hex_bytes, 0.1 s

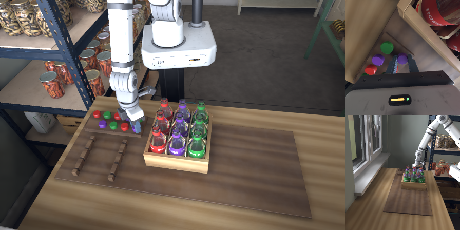R -177 660 567, 0 100 0, 56 0 -83, 28. Camera 702, -4 73 69, 100 5 0

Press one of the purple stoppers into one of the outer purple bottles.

8008017D5800800800FFF
